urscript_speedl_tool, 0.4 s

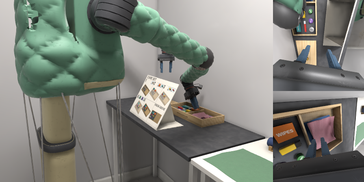R 397 461 1584, 25 83 -51, 37 -56 -74, 16. L 209 236 1737, 0 100 -1, -97 0 -23, 54. Base. Camera 537, 0 21 98, 100 1 0

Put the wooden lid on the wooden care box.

speedl(in_tool([0.000, 0.000, 0.000, 0.00, 0.00, 0.00]), a=5) # right
rq_move(218) # right
speedl(in_tool([-0.173, -0.047, 0.145, 0.00, -0.01, -1.15]), a=5) # left
rq_move(130) # left
set_base([0.000, 0.000, 0.000])
